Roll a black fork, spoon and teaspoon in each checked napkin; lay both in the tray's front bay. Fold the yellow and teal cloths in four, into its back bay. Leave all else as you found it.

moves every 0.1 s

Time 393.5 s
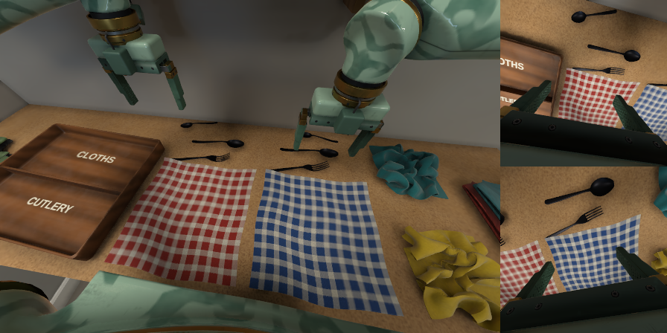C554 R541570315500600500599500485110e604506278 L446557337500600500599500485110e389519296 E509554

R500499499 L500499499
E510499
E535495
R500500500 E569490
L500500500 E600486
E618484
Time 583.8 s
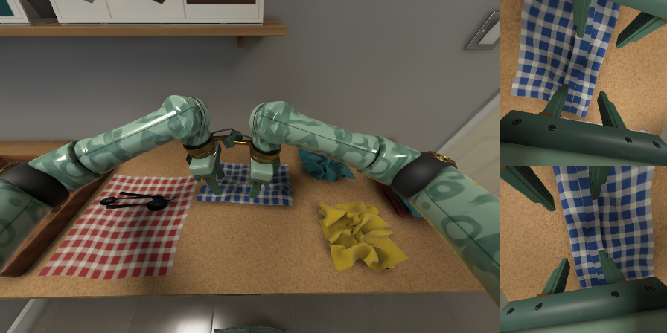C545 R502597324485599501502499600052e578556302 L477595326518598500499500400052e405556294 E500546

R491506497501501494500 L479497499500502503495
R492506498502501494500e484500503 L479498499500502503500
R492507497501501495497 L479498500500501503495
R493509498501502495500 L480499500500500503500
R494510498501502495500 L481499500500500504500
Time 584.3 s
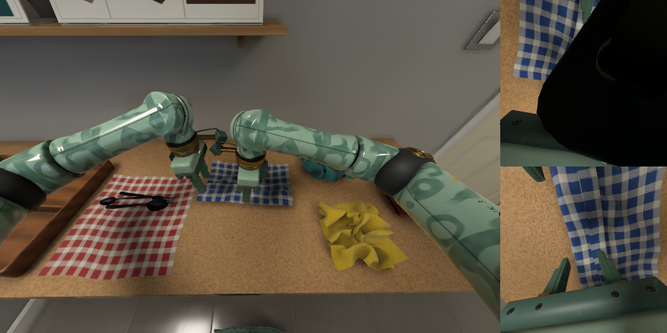C545 R498601323495600504504497600049e570555303 L467594326513599500497500400042e398554290 E500546

R494510498501501496500 L482499499
R496509499501500497500 L485499499500500503500
R497505499 L491500499500500502500
R499502499 L498500500500500501497
hold
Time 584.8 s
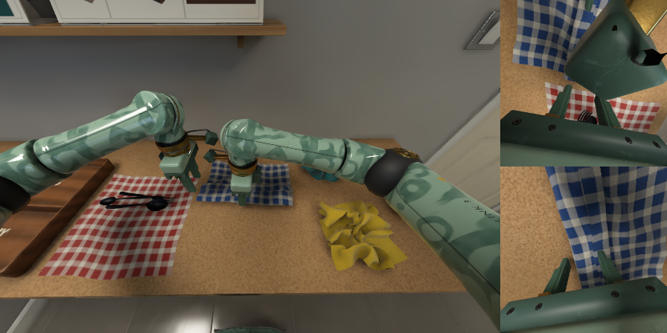C545 R496604323500600505504495600049e566556303 L460594326508600500497500400039e395552289 E500546

hold
L500499499
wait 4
R500501500
R500503500500501500500
R500504499
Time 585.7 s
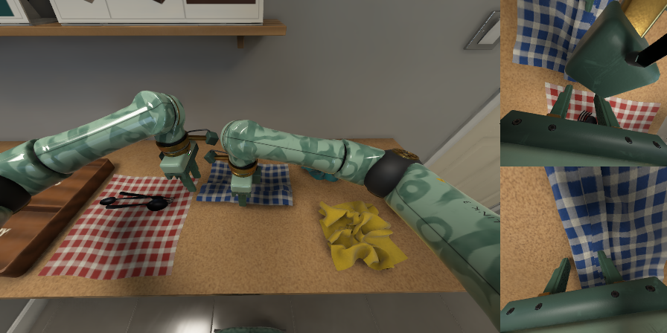C545 R496605323500600505505495600049e566556303 L460594326508600500497500400039e395552289 E500546

R501504499
R501504500
R500504500
R500504499
R500504499
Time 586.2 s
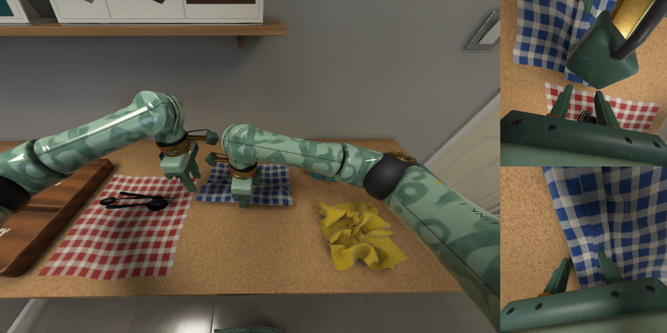C545 R496607323500600505505495600049e566558303 L460594326508600500497500400039e395552289 E500546

R500499499
hold
hold
hold
hold
hold
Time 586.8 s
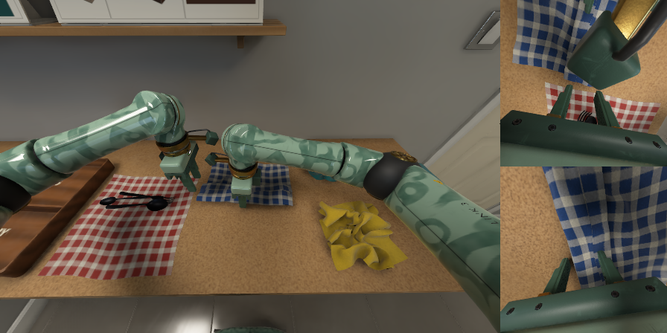C545 R496607323500600505505495600049e566558303 L460594326508600500497500400039e395552289 E500546

R500498500500500500503
R501497501501500500509
R501497503
R500499503
R500500502
